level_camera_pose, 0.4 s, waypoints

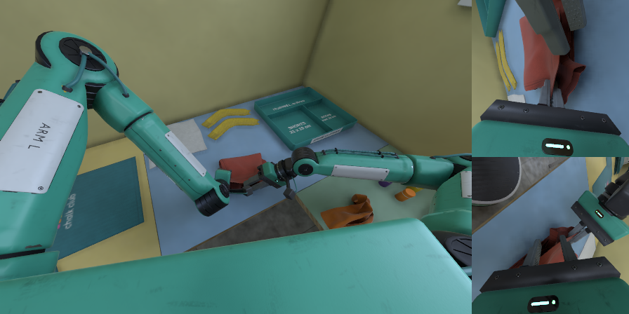R 56 531 277, -73 68 -4, -68 -73 -4, 40. L -33 546 315, 14 70 70, -14 71 -69, 3. Base. Head -8 52. Camera 586, 0 79 61, 100 0 0
R514633319427568496432427496040 L492637329514570570486571431003 B500500500 E500500

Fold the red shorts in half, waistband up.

R512633318427568498432427499040 L492637329514570570486571431000
